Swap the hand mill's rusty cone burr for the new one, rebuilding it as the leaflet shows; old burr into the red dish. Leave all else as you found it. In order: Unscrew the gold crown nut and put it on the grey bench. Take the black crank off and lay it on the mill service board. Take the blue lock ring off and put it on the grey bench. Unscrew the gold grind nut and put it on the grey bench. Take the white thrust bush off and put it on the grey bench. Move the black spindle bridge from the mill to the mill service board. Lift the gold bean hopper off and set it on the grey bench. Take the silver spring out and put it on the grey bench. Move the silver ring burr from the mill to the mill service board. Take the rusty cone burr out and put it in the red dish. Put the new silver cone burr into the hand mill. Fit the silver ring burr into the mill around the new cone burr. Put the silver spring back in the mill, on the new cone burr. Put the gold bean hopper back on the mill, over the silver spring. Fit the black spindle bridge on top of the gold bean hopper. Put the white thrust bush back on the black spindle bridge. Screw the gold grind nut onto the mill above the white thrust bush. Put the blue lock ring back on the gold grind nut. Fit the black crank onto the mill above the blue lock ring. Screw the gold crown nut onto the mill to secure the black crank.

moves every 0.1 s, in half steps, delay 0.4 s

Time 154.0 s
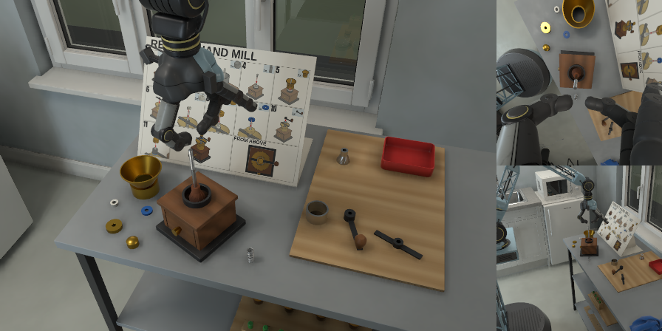C541 R471629419501600500566499575019t500477658i530618663m500520660r470625657e426502330

Ri500503497
Ri500503497
Ri500503497
R500500500i500503497
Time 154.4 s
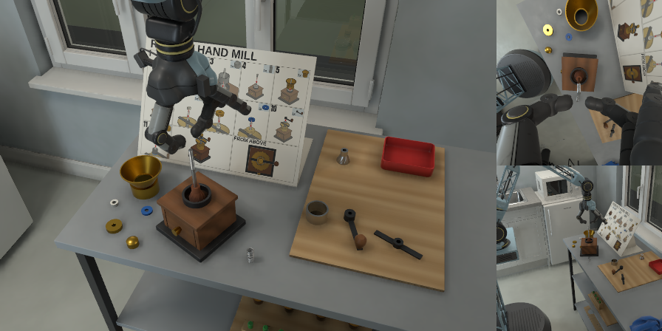C541 R469631419500600500566500575019t500477658i530620661m500520660r470625657e426502330

Ri500505496
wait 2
R500510500
R500522500
R500542500
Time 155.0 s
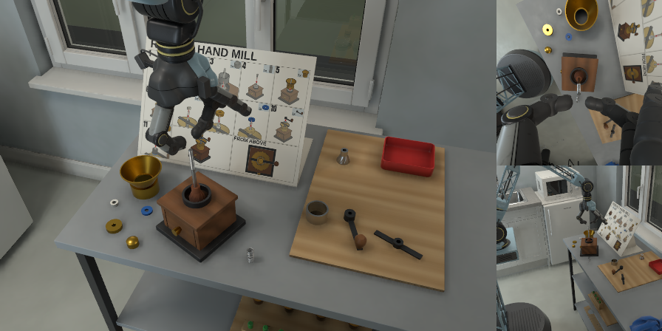C541 R469632419500600500566500575019t500477658i530621661m500520660r470625657e426502331

R501556502
R500576500
R500588500
R500584500
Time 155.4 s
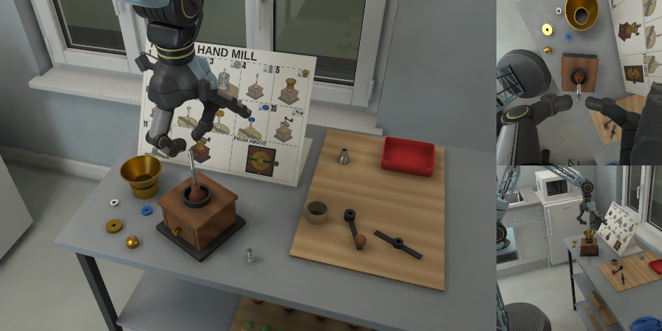C541 R469634419500600500566500575019t500477658i530623658m500520660r470625657e426502332

R500570500
R500550500
R500534500t500502500i500501499m500498500
R502520499t500505500m500495500
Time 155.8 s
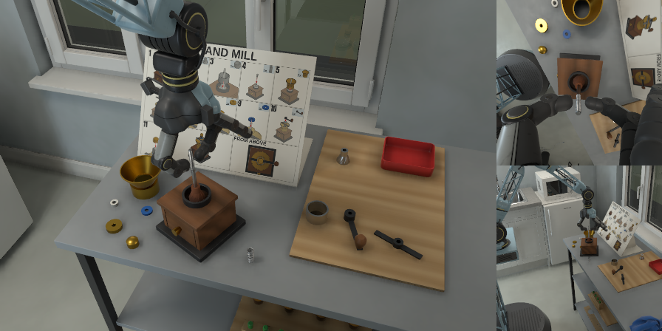C541 R470648419500600499566500575019t500477658i530623658m500520660r470625657e428507339

R502512499
Rt500501499m500499499r500499501
Rt500502499i500500499m500496498r500496504
Rt500504498i500496504m500494497r500493506
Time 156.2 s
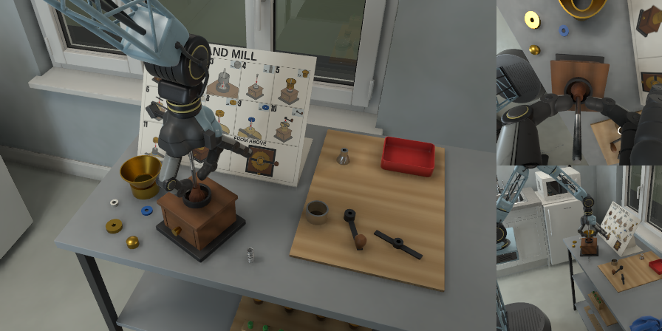C541 R469659420500600500566500575019t500477658i530623658m500520660r470625657e430511345

Ri500492506m500493497r500493506
Ri500492506r500492506
Rt500505498i500492506m500493497r500492506
Ri500492505r500492506
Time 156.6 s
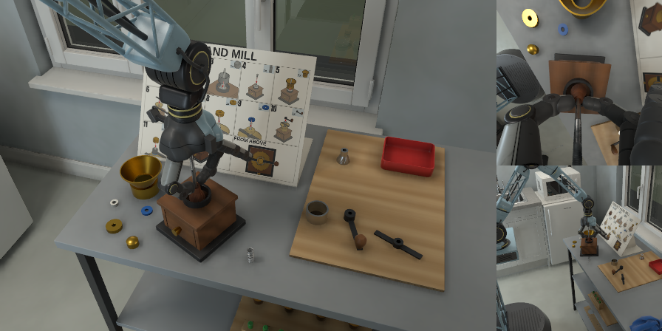C541 R470661420500600500566500575012t500481657i530622660m500516659r470624658e430512345

Ri500493505r500492505
Ri500495503r500492505
Ri500495503r500493504
Ri500499501r500492504
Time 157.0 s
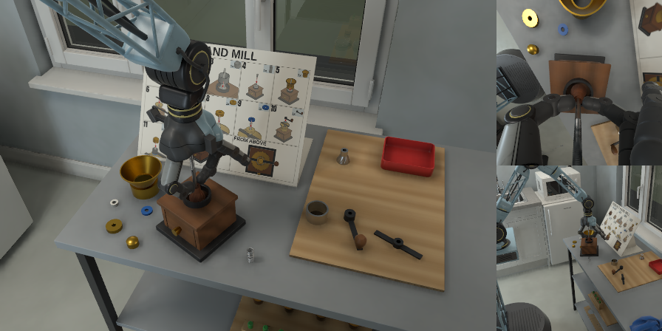C541 R470661420500600500566500575011t500481658i530613667m500515659r470615665e430512345

R500500500i500498501
R500498500r500494503
Ri500500499r500494503
R500496500i500499500m500492496
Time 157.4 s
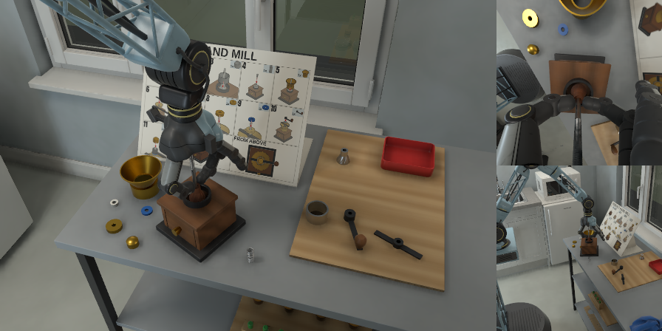C541 R470661420500600500566500575010t500481658i530605672m500515660r470605671e430512345

R500494500t500505497i500497501
R500490500i500495503
R500484500i500495503
R500470500
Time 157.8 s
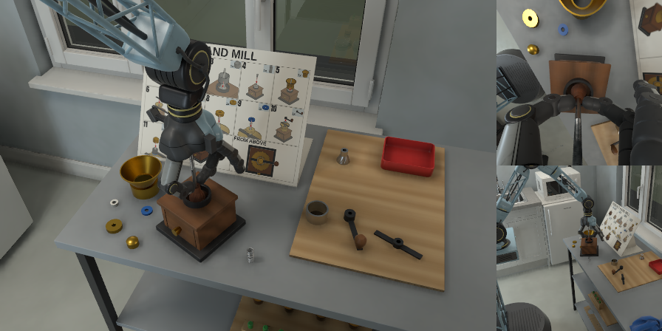C541 R470661420500600500566500575010t500482658i530603673m500515660r470598675e430512345

R500450500
R500438500
R500434500
R500434500
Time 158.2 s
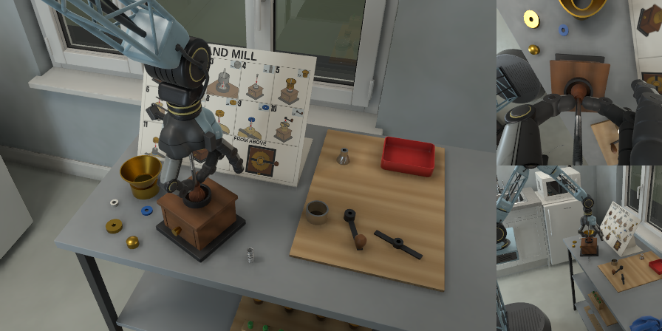C541 R470659420500600500566500575010t500481658i530599675m500515660r470595676e430511344

R500434500
R500434500
R500434500
R500436500
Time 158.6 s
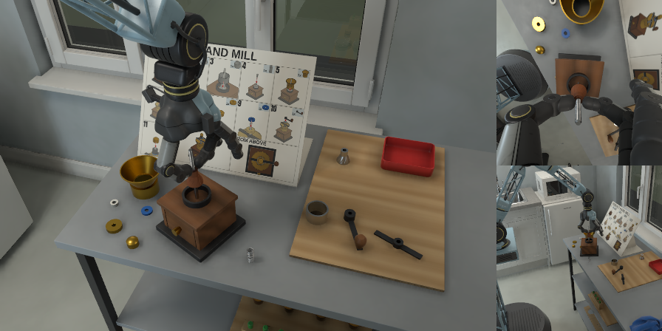C541 R470648420500600500566500575010t500481658i530597676m500515660r470595676e428507338

R500434500
R517448502500512500500
R546470506500532500500
R577496508498550501500
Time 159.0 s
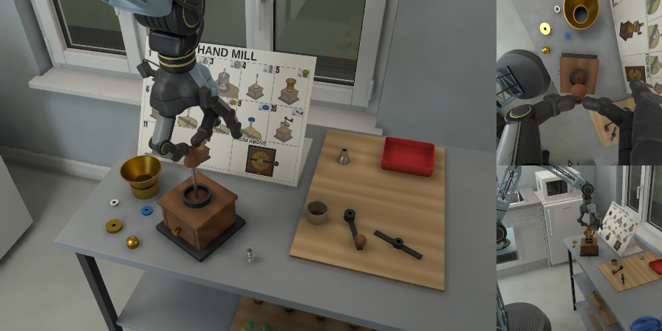C541 R470635420500600500566500575010t500481658i530597676m500515660r470595676e426503332

R596516511498558501500
R603528511500562500500e525538555
R604534512500564500500
R602536513502564499500
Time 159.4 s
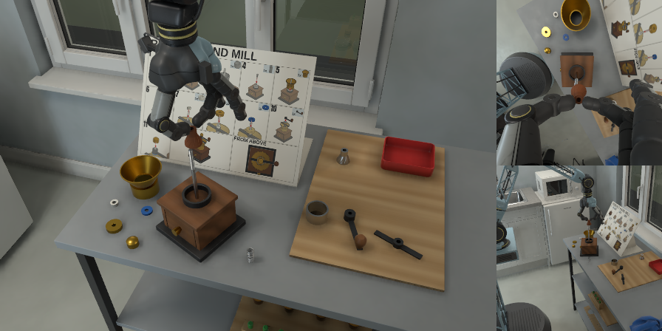C541 R473624420500600501573499569010t500481658i530597676m500515660r470595676e426501329

R602536513502564499500
R600538510502564499500
R601538509502566499500
R601540512502564499500
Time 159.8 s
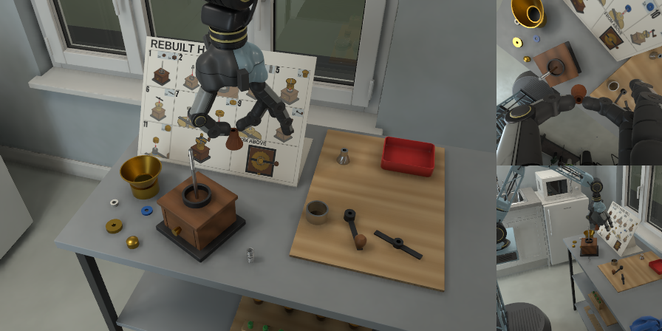C541 R493629422500600499594501533010t500481658i530597676m500515660r470595676e431508339

R601540512502564499500
R600542510502564499500
R600542510502564499500
R598540512502564499500
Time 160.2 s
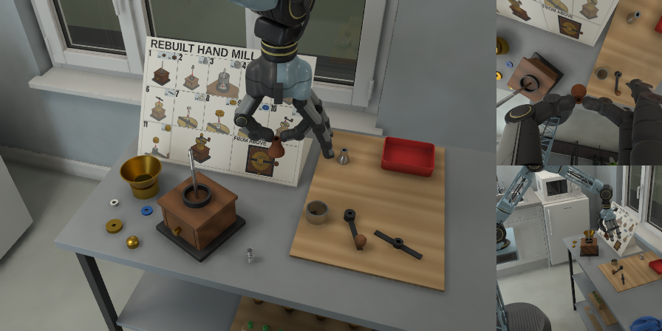C541 R513637424500600500599500488010t500481658i530597676m500515660r470595676e439518350

R600540510500564500500
R598542512502564499500
R600544510502564499500
R598544512502564499500
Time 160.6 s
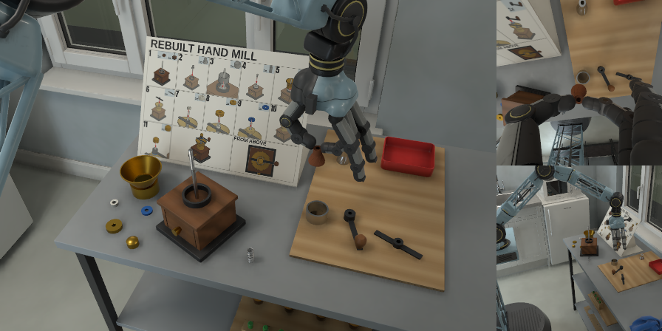C541 R533645427500600500584500446010t500481658i530597676m500515660r470595676e450531360

R600544510502564499500
R593540511502560499500
R580534509502552499500
R560526507502540499500
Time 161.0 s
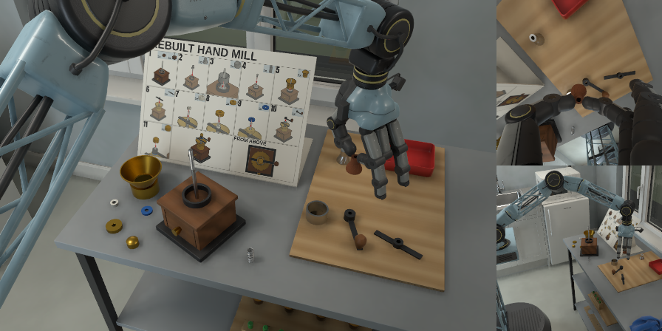C541 R553653429499600499552500415010t500481658i530597676m500515660r470595676e462548367

R542518504502528499500
R525510502502516499500
R510504502
hold
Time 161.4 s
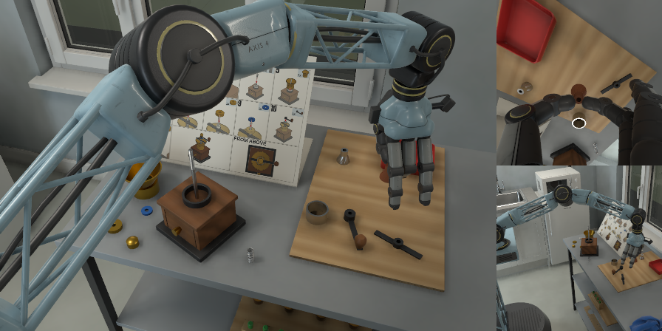C541 R571661431499600499513499401010t500481658i530597676m500515660r470595676e477567369

R500498500
hold
B501500500
B509500500
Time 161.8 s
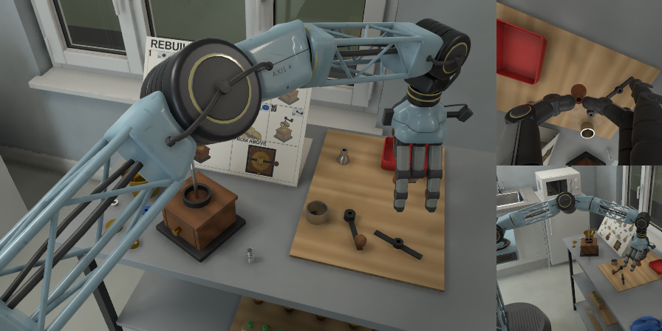C541 R577664432499600500499500400010t500481658i530597676m500515660r470595676e483575368

B523500500
B539500500
B551500500
B558500500
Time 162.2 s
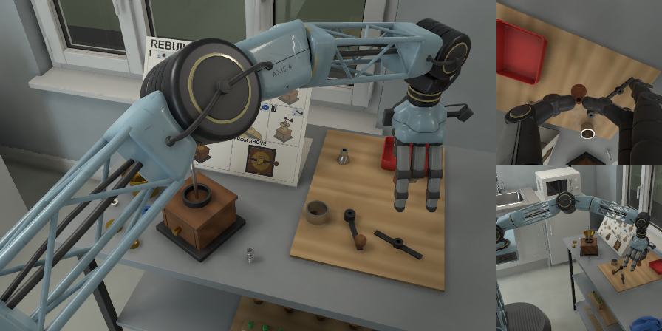C541 R578664432500600500499500400010t500481658i530597676m500515660r470595676e483574368

B560500500
B555500499
B544500499
B528500500
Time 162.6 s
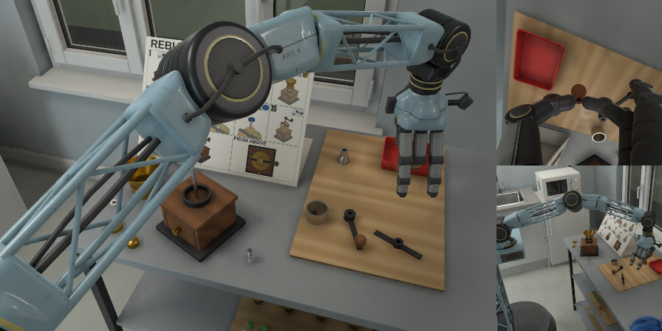C541 R582664444500600500499500400010t500481658i530597676m500515660r470595676e488574381

B513500500
hold
hold
hold
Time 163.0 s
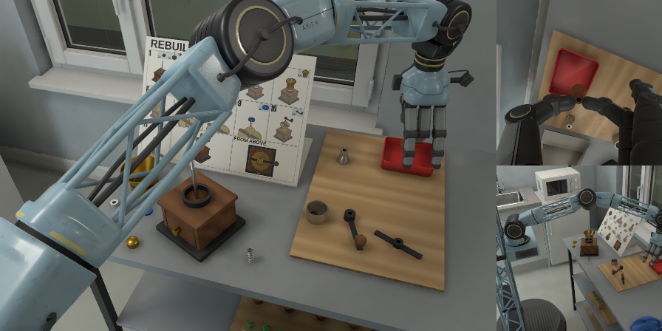C541 R590665465500600500499500400010t500481658i530597676m500515660r470595676e495574401

hold
hold
R509498498
R513502497
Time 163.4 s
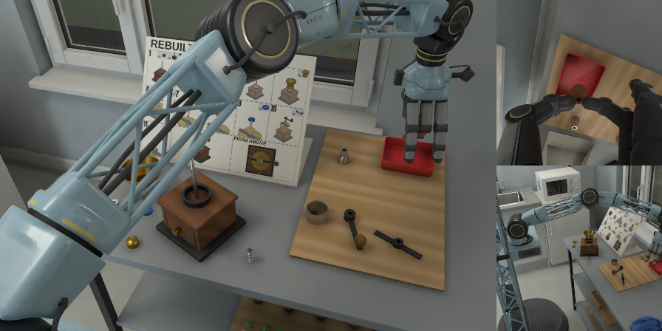C541 R591664467500600500499500400010t500481658i530597676m500515660r470595676e497574404

R513512497
R504524499
R498538501
R500546500
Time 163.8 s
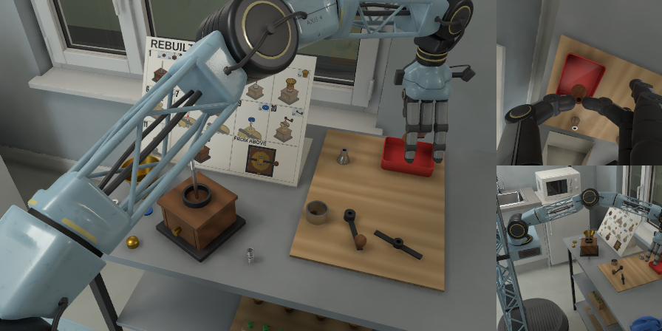C541 R592664467500600500499500400010t500481658i530597676m500515660r470595676e497575404

R500544500
R500534500
R498526501
R498524501
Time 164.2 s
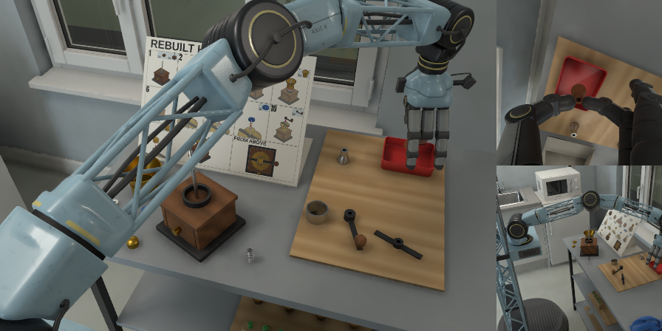C541 R593670467500600500499500400010t500481658i530597676m500515660r470595676e499578404

R500520500
R500514500
R500510500
R500510500
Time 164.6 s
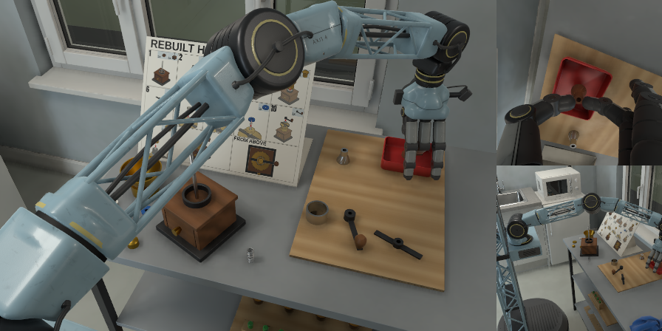C541 R593677467500600500499500400010t500481658i530597676m500515660r470595676e499581404

R500508500
hold
hold
Rt500503499m500496498
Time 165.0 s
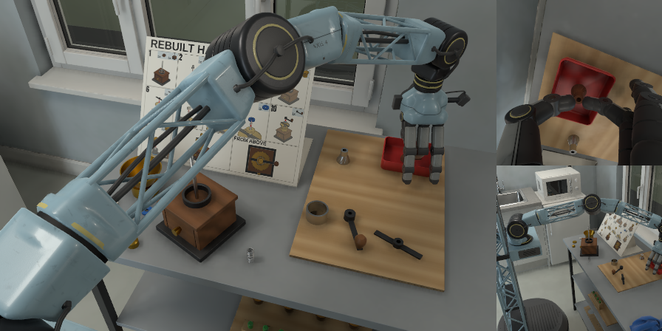C541 R593680467500600500499500400010t500481658i530597676m500515660r470595676e500583405

R499502498t500500501m500500501
Rt500499500m500501500
hold
Rt500498500m500502500
Rt500498500m500502500
Rt500494500i500502499m500505500r500502499
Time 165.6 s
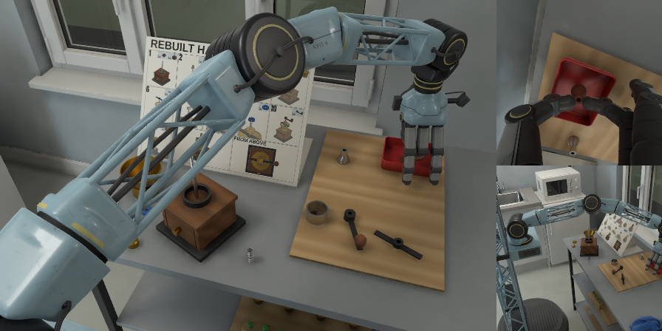C541 R593680467500600500499500400010t500481658i530597676m500515660r470595676e500583405

Rt500494500i500514492m500505500r500515492
R500496500t500496500i500520487r500520488
R500490500t500499500i500519487r500520487
R500484500i500512491r500516489
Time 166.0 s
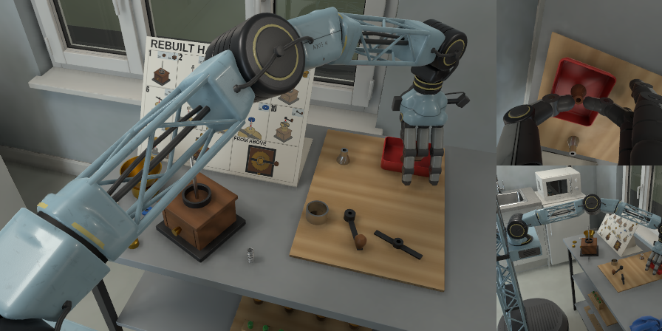C541 R593681467500600500499500400014t500480658i530597676m500517660r470595676e500583405

R497478500t500502500i500510492m500499500r500512491
R490476501t500503499i500506495m500498499r500506495
R476472502t500501500i500504496m500499500r500503497
R453474503t500501500i500501499m500499500r500501499
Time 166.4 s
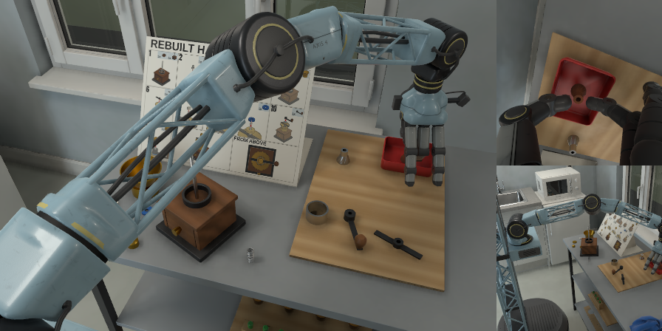C541 R593680467500600500499500400023t500475658i530617664m500521660r470615665e500583405

R433478504t500502500i500497502m500496499r500497502
R417484504t500504498i500493506m500493497r500493506
R412488504t500500501i500501499m500501501r500501499
R407490505t500499501e419444518
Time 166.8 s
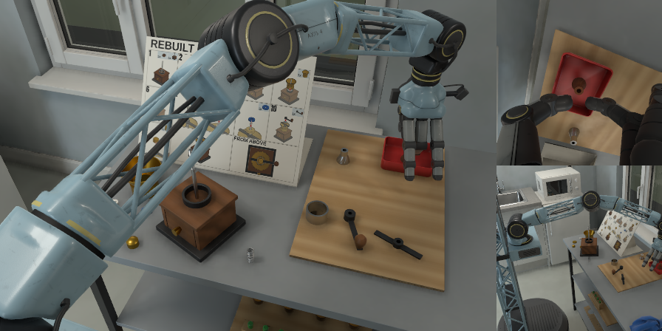C541 R590675467500600500499500400020t500477657i530623658m500520659r470624658e497579405

R407492505m500504502
R416496505
R430498504
R449498501
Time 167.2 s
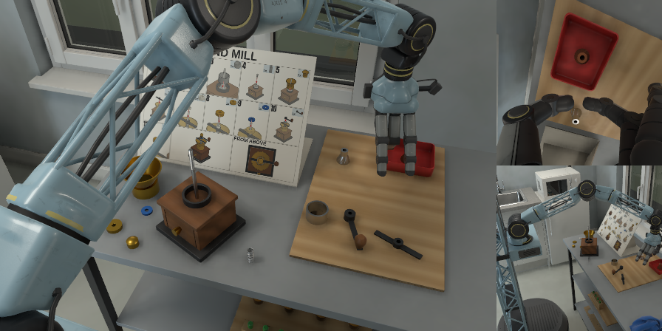C541 R574672468500600501499501400015t500479657i530621660m500517659r470621660e484565408

R462500501
R480504501
R493512501
R500514500
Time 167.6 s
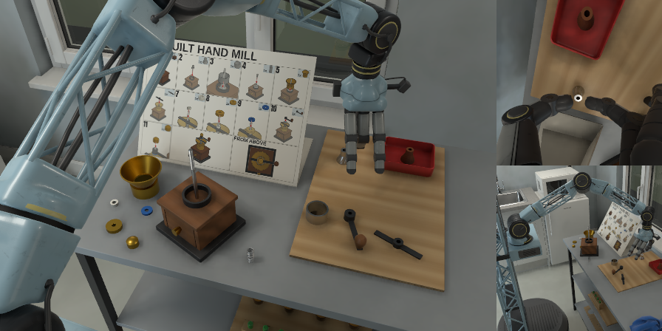C541 R558671469500600500499500400019t500478658i530624657m500520660r470624657e470556410

R500510500
hold
R500502500
hold
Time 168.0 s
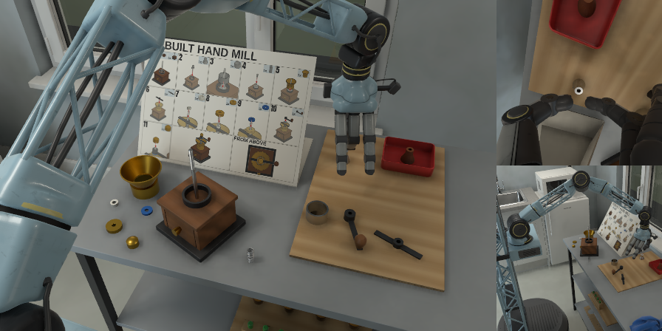C541 R554673469500600500499500400019t500478658i530624657m500520660r470624657e466554411

hold
hold
R500504500
R500512500
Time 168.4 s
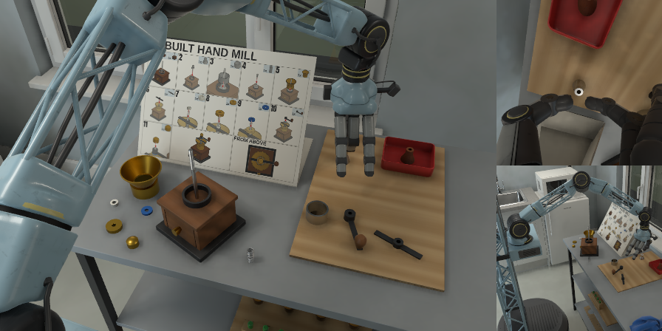C541 R554674469500600500499500400019t500478658i530624657m500520660r470624657e467555411

R500524500
R500530500
R502528499
R502522499t500503500m500498500
R499514498t500505500m500495500
R499508498t500503499i500499501m500497499r500499501
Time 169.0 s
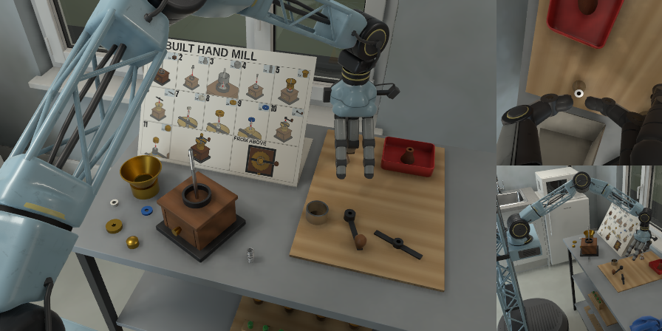C541 R554676469500600500499500400019t500478658i530624657m500520660r470624657e467556412

Rt500501500i500501500m500499500r500501500
R500500500m500499500
Rt500501499i500498502m500497499r500498502
Rt500503498i500494505m500494497r500494505
